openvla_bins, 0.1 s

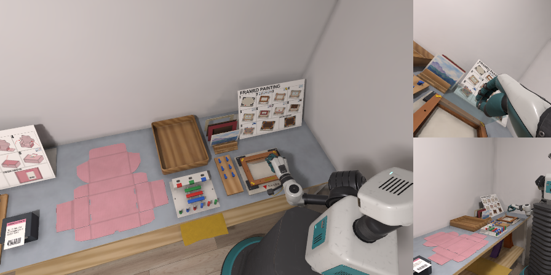R 320 120 1364, -23 -17 96, -18 -96 -21, 0, tips 15 41 124, 23 54 125, 6 54 125, -11 43 56, -22 42 51. Base. Camera 1292, 6 -57 -82

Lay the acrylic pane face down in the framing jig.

131 128 132 126 121 126 0 128 128 128 128 128 128 128 128 128 128 128 128 128 128 128 128 128 128
